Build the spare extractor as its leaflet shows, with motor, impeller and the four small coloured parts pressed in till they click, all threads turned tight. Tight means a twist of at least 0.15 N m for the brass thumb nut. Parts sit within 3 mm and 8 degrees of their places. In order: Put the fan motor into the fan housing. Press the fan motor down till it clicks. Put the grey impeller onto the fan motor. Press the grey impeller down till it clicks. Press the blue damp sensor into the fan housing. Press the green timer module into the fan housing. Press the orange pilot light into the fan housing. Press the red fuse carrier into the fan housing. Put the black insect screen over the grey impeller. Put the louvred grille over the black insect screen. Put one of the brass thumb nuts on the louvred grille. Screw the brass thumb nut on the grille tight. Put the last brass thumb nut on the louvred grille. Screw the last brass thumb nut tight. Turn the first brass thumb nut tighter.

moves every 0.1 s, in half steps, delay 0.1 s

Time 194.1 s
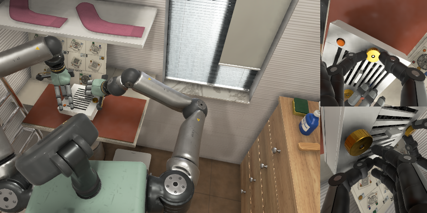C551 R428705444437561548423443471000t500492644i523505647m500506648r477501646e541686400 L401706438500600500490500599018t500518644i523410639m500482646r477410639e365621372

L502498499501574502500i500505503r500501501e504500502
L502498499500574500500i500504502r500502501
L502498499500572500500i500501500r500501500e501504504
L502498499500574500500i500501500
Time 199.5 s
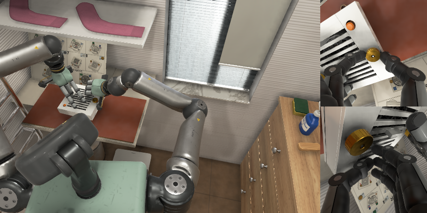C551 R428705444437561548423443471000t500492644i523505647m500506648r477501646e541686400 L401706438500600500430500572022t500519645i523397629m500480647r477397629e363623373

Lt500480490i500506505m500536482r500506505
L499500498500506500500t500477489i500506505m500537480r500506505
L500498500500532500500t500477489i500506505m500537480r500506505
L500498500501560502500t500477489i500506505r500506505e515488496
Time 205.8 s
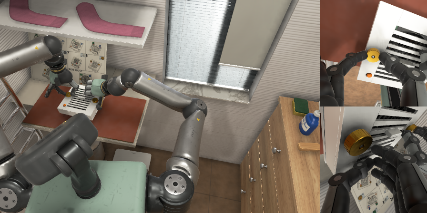C551 R428705444437561548423443471000t500492644i523505647m500506648r477501646e541686400 L401706438500600500600500497017t500518644i523411640m500483646r477409639e363623373

L500498497500516500500i500505503
L500498497500512500500i500503502r500502501
L502498499500506500500i500502501r500504502
hold
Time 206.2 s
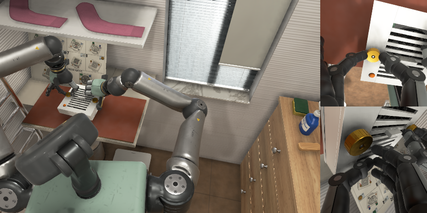C551 R428705444437561548423443471000t500492644i523505647m500506648r477501646e541686400 L401706438500600500599500487017t500518644i523416643m500483646r477412640e364623373

Lr500504502
Li500501500r500504502
hold
Li500502501r500504502
Li500503501
hold
L500498497500504500500
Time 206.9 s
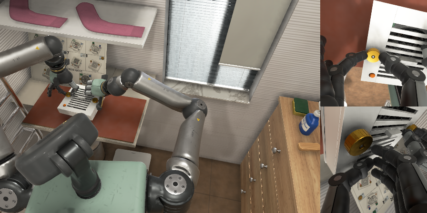C551 R428705444437561548423443471000t500492644i523505647m500506648r477501646e541686400 L401706438500600500599500486017t500518644i523419644m500483646r477420644e364623373

L500498497500510500500i500502501r500501500
L502498499500516500500
L502498499500518500500
L500498497500512500500
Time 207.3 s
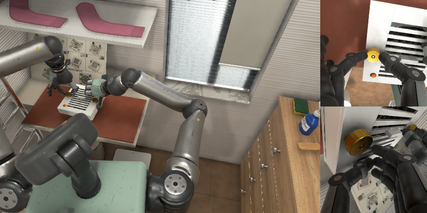C551 R428705444437561548423443471000t500492644i523505647m500506648r477501646e541686400 L401706438500600500598500480017t500518644i523422645m500483646r477422645e364622373

L500498497500506500500
hold
hold
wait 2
L502498499500506500500
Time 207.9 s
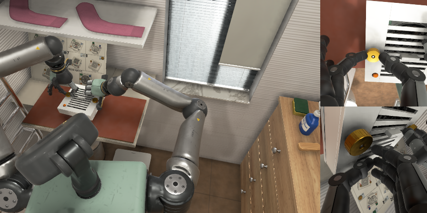C551 R428705444437561548423443471000t500492644i523505647m500506648r477501646e541686400 L401706438499600500597501475017t500518644i523423645m500483646r477422645e364622372

L502498499500510500500
L500498497500512497500
L500498497500512497500
L500498497500508500500
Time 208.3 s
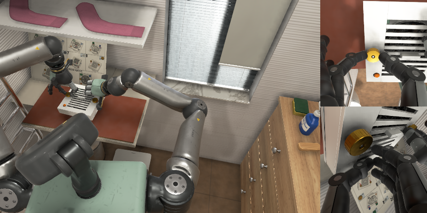C551 R428705444437561548423443471000t500492644i523505647m500506648r477501646e541686400 L401706438500600500595500469017t500518644i523423645m500483646r477422645e364622372

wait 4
Lt500486495m500523491
Lt500501500m500501500
L502498499500500500500m500499500
hold
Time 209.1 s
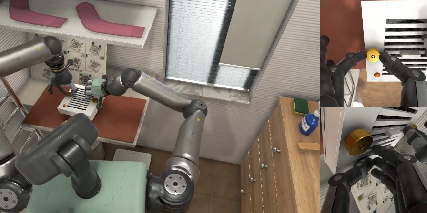C551 R428705444437561548423443471000t500492644i523505647m500506648r477501646e541686400 L401706438500600500594500467020t500519644i523423645m500481647r477422645e364622372

L500498500500498500500t500500499
L500498500500492500500t500501500m500500499
L500500500500456500500t500504500m500497500e501504504
L500500500500418500500t500505500
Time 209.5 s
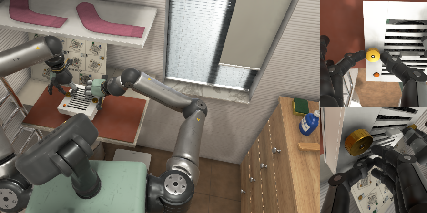C551 R428705444437561548423443471000t500492644i523505647m500506648r477501646e541686400 L401705438500600500596500474023t500520644i523423645m500480646r477422645e364622372

L500500500500400500500t500503500m500497500
L500500500502404499500t500502500i500490495r500490495e501504504
L500498500502438499500t500501500i500486492r500486492
L500498497500478500500t500501500i500483489r500486492
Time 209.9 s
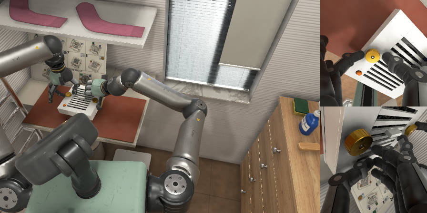C551 R428705444437561548423443471000t500492644i523505647m500506648r477501646e541686400 L401706438500600500591500541030t500524644i523418644m500477646r477417643e363624373

Li500487491r500487491
Lt500501500i500488491r500489492
Lt500500501i500491493m500501500r500491493
Lt500496500m500505500r500494495
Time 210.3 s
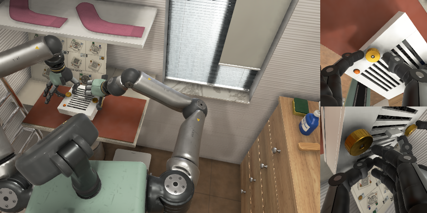C551 R428705444437561548423443471000t500492644i523505647m500506648r477501646e541686400 L401706438500600500590500544031t500525644i523402633m500476646r477402633e363623373

L499498498500502500500
Lt500495500m500505500
Lt500496500m500505500
L500498497500502500500t500496500m500501500
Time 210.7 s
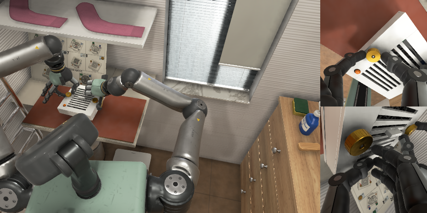C551 R428705444437561548423443471000t500492644i523505647m500506648r477501646e541686400 L401706438500600500590500543023t500521645i523398629m500480647r477397629e363623373

Lt500496498m500508497r500501501
Lt500485494i500503503m500524489r500505504
L500500500500502500500t500475488i500505504m500538479r500506505
Lt500473486i500506505m500540476r500506505
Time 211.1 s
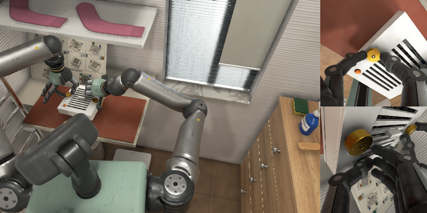C551 R428705444437561548423443471000t500492644i523505647m500506648r477501646e541686400 L401706438500600500590500543019t500519644i523399630m500482646r477400631e363623373

L502498499500502500500t500473486i500506505r500506505
L502498496500506500500i500506505r500506505
L502498496500512500500t500474487i500507505m500539476r500507505
L500498497500514500500i500507504r500507504
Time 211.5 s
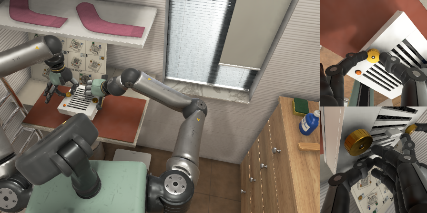C551 R428705444437561548423443471000t500492644i523505647m500506648r477501646e541686400 L401706438500600500592500539018t500518644i523406636m500483646r477406637e364623373

L500498497500516500500i500507504r500505503
L500498497500516500500i500507504r500506503
L500498497500514500500i500507504r500507504
Lt500476489i500507504m500536480
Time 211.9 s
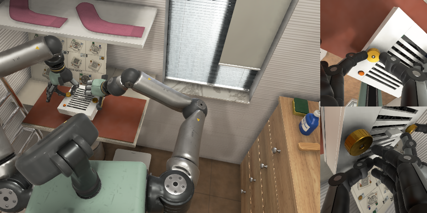C551 R428705444437561548423443471000t500492644i523505647m500506648r477501646e541686400 L401706438500600499596500528018t500518644i523414641m500483646r477414641e364623373

Lt500474487i500507503m500539476r500506503
hold
hold
Lr500502501
hold
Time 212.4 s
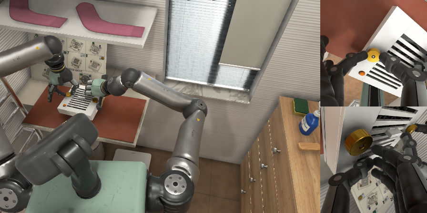C551 R428705444437561548423443471000t500492644i523505647m500506648r477501646e541686400 L401706438500600499596500527018t500518644i523422645m500483646r477422645e364623373

hold
L502498499502510499500
L502498499502516499500
L500498497500518500500
L500498497500516500500
L502498499500510500500
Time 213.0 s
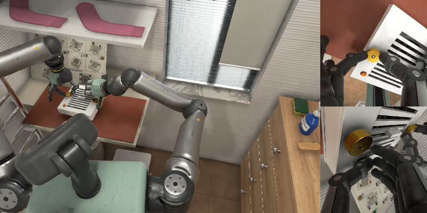C551 R428705444437561548423443471000t500492644i523505647m500506648r477501646e541686400 L401706438500600500598500518018t500518644i523422645m500483646r477422645e364622372

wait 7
L502498499
hold
hold
L502498499500506500500
L502498499500512500500
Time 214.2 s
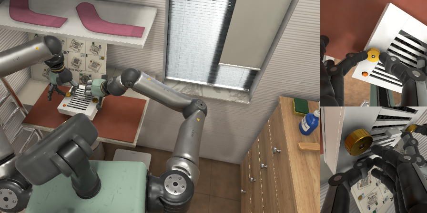C551 R428705444437561548423443471000t500492644i523505647m500506648r477501646e541686400 L401706438500600500599500514017t500518644i523422645m500483646r477422645e364622372

L502498499501514502500
L502498499501512502500
L502498499500508500500
hold
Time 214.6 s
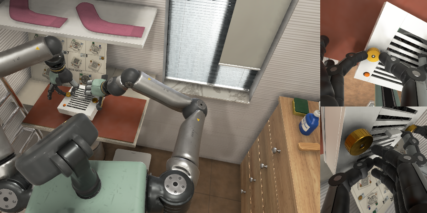C551 R428705444437561548423443471000t500492644i523505647m500506648r477501646e541686400 L401706438500600500600500506017t500518644i523422645m500483646r477422645e365622372

hold
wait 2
R500496497 Lt500486495m500522491
R500484490 Lt500501500m500501500
R493478469 L500496497m500499500
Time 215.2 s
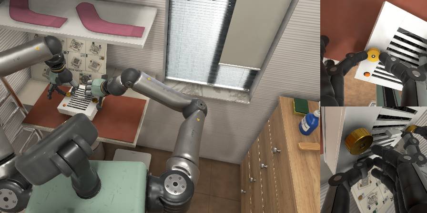C551 R428705444437561548423444471000t500492644i523505647m500506648r477501646e540685400 L401706438500600500600500505018t500518644i523422645m500483646r477422645e365622372

R489482442i500500499m500497498r500501500e497466503
R485488417e496452501 Lt500500499
R484496400e492440499 Lt500501500i500498499m500499500r500498499e507496502
R482500391e483428498 Lt500505500i500497499m500495500r500497499
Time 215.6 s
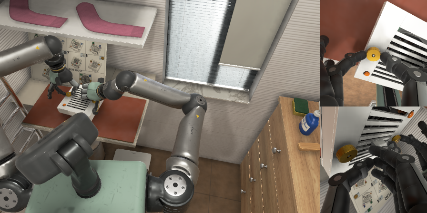C551 R425701433437561549423444471000t500492644i523502646m500506647r477502646e539678400 L401705438500600500600500505022t500520644i523422645m500481646r477422645e365622372

R481498390m500497499e471418495 L502494496t500506501i500488494m500494500r500487493
R480502393e460408489 L500486487500492500500i500486492r500484490
R482500399e457398481 L499472483500482500500i500484490m500498500r500483489
R486500416499500498500t500502499e457418481 L505470483500460500500i500486490r500488491
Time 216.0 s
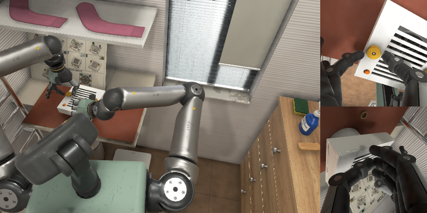C551 R420701410437561549423444471000t500492644i523503646m500506647r477502646e533660399 L401704437500600500600500507032t500525644i523413640m500476646r477412640e365620371

R489500439e467444485 L511472488500438500500i500489492r500491493
R496500470e484472490 L517478496500428500500e514494502
R502498490t500503499m500496498 L521484501500426500500e520492502
R503498497 L521486501500426500500i500499499e519492505
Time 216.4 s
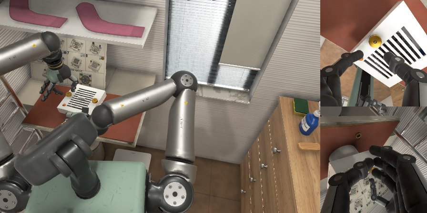C551 R417701396438561549422444471000t500492644i523503646m500506647r477502646e525645395 L403698435500600500589500547034t500526645i523398630m500475646r477400632e365619369

Rt500503500 L520486499500426500500r500499499e521492504
Rm500496499 L519486498500424500500r500499499e518496506
Rt500502500 L520488496500424500500e518494503
Rt500502499m500496499 L520492496500426500500e517496505
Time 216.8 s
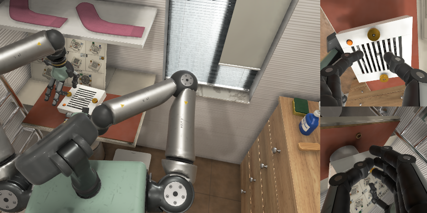C551 R417701396438561548422444471000t500492644i523503646m500507647r477502646e525645395 L407695435500600500549500587034t500526645i523398629m500475646r477399630e369617369

L520494496500426500500e515496503
L520494496500426500500e514498504
Rm500496498 L520494496500426500500e511500507
L519496495500426500500e513498503
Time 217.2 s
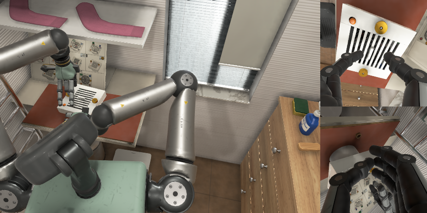C551 R417701396438561548422444471000t500492644i523503646m500507648r477502646e525645395 L411694435500600500495500600034t500526645i523398629m500475646r477399630e372616369

L519496495500428500500e511500504
L519496495500426500500e513498503
L519498495500424500500e511500504
L518498493500426500500e508500504
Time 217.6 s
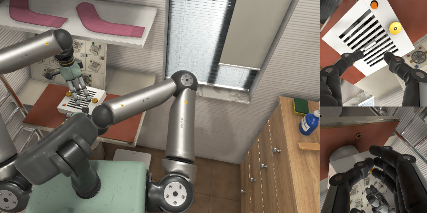C551 R417701396438561548422444471000t500492644i523503646m500507647r477502646e525645395 L415694434500600500442500582034t500526645i523398629m500475646r477399630e374615370

L518500493500426500500e508500504
L518500493500426500500e506504508
Rt500501499 L518500493500428500500e508502507
L518500493500428500500e508500504
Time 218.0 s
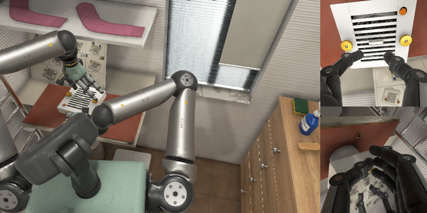C551 R417701396438561548422444471000t500492644i523503646m500507647r477502646e525645395 L419694433500600500407500538034t500526645i523398629m500475646r477399630e375615370

L519502492500426500500e508504507
L521504494502426499500e509502505
L519504495500426500500e508504507
L519504492500424500500e508506509
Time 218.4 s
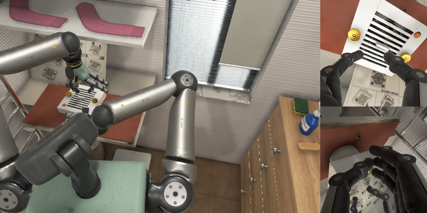C551 R417701396438561548422444471000t500492644i523503646m500506647r477502646e525645395 L423695432500600500401500483034t500526645i523398629m500475646r477399630e377615371

L519506492500424500500e506504508
L521506494502426499500e506504511
L521508494502426499500e509502505
L519510492500426500500e509506508
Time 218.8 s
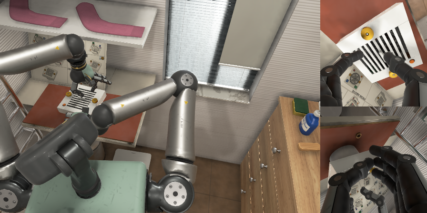C551 R417701396438561548422444471000t500492644i523503646m500506647r477502646e525645395 L427696431500600500426500432034t500526645i523398629m500475646r477399630e378616372

L521510491500426500500e505512516
L523512494500428500500
L521514494500434500500
L515508496502458499500
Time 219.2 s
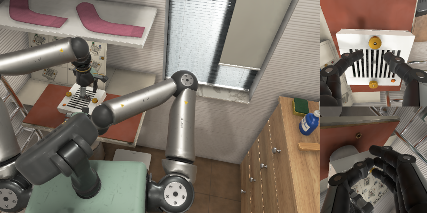C551 R417701396438561548422444471000t500492644i523503646m500506647r477502646e525645395 L431699430500600500473500404034t500526645i523398629m500475646r477399630e379618375

hold
L502498496
Rt500502499
hold
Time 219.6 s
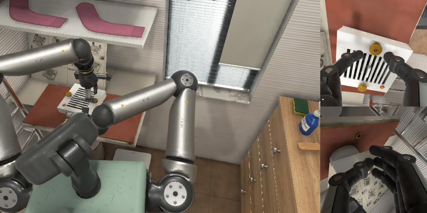C551 R417701396438561548422444471000t500492644i523503646m500506647r477502646e525645395 L433700430500600500492500400034t500526645i523398629m500475646r477399630e379619377

hold
L499506496
L499514493
L499518493
L499516496498500501500
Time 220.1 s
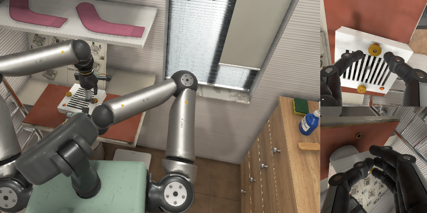C551 R417701396438561548422444471000t500492644i523503646m500506647r477502646e525645395 L433701429500600500491500400034t500526645i523398629m500475646r477399630e378620377

L500516497
L502514499500500500500
L500508497
hold
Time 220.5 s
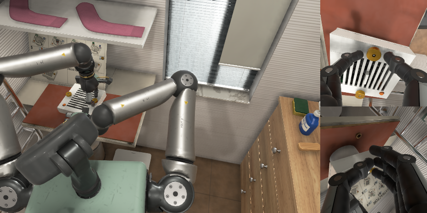C551 R417701396438561548422444471000t500492644i523503646m500506647r477502646e525645395 L433705429500600500491500400034t500526645i523398629m500475646r477399630e377622379

hold
hold
R487500490498496504500
R472500481495492509500
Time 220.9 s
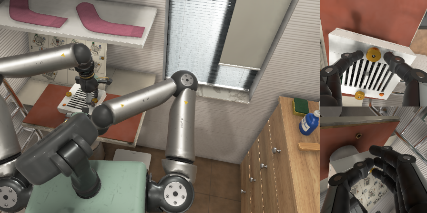C551 R417701396437561548423444471000t500492644i523503646m500506647r477502646e525645395 L433706429500600500491500400034t500526645i523398629m500475646r477399630e377622379

R456496474494490518500
R441490468491490528500
R429482462487490538500
R424472463485492545500e492580522
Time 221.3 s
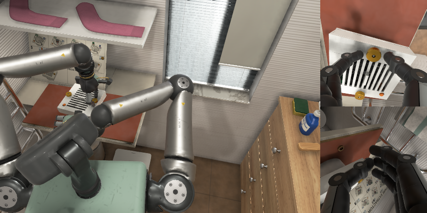C551 R405700391425553540435430469000t500492644i523503646m500506647r477502646e523653398 L433706429500600500491500400034t500526645i523398629m500475646r477399630e377622379

R429458472483498549500e489584519
R439450485482506551500
R450448502481512549500
R460446517479518550500
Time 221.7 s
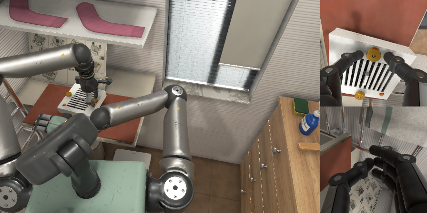C551 R390691386411528536464409480000t500492644i523503646m500506647r477502646e519670402 L433706429500600500491500400034t500526645i523398629m500475646r477399630e377622379

R474448534475526549500e488574502
R488458548474532544500e487546497
R499470560471538541500e484532500
R510482569466544538500e477522500
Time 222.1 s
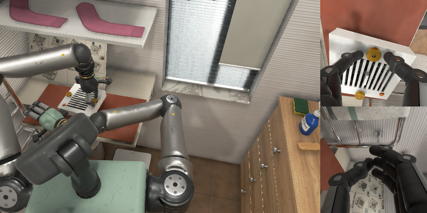C551 R385681396415505552495400502000t500492644i523503646m500506647r477502646e515684403 L433706429500600500491500400034t500526645i523398629m500475646r477399630e377622379

R519498575462546533500e476526499
R526510577460548530500
R531526573459548525500
R533540566458548521500
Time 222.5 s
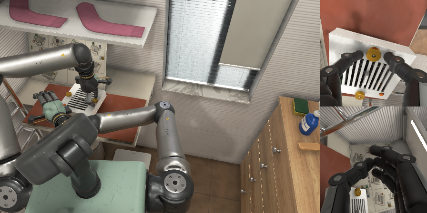C551 R390682413436507577524407528000t500492644i523503646m500506647r477502646e509693402 L432706429500600500491500400034t500526645i523398629m500475646r477399630e377622379

R533550553455546518500t500503500
R534556545454546516500
R529554530459542513500
R525548518463534509500t500502499
